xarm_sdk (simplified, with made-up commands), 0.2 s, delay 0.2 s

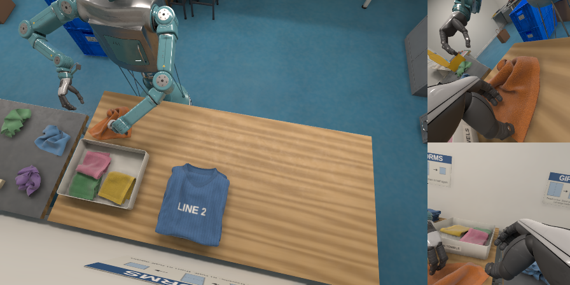R 486 -176 941, 39 52 -76, 92 -22 32, 39, tips 15 20 124, 21 74 125, 4 75 125. L 541 32 813, 0 0 -100, 23 97 0, 51, tips 15 -14 125, 21 -80 125, 4 -80 125. Base. Camera 956 658 1982, -36 -8 -93, -20 98 -1
right.set_servo_cartesian([486.0, -176.1, 941.4, 157.1, -34.3, 89.6])
right.set_gripper_position(350)
right.move_thumb(14.5, 19.9, 124.3)
right.move_index(21.3, 74.2, 125.4)
right.move_middle(4.0, 74.6, 125.1)
left.set_servo_cartesian([540.6, 31.5, 813.1, -179.8, 0.1, 166.7])
left.set_gripper_position(452)
left.move_thumb(15.1, -13.9, 124.6)
left.move_index(21.3, -79.8, 125.5)
left.move_middle(4.1, -80.1, 125.4)
base.move(0.0, 0.0, 0.0)

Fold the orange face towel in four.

right.set_servo_cartesian([486.0, -176.2, 941.4, 157.1, -34.3, 89.6])
right.set_gripper_position(353)
right.move_thumb(14.6, 19.7, 124.3)
right.move_index(21.3, 74.7, 125.4)
right.move_middle(4.1, 74.7, 125.0)
left.set_servo_cartesian([540.7, 31.7, 806.0, -180.0, 0.0, 166.9])
left.set_gripper_position(456)
left.move_thumb(14.7, -13.8, 124.6)
left.move_index(21.3, -80.0, 125.5)
left.move_middle(4.1, -79.4, 125.3)
base.move(-0.1, 0.0, 0.0)
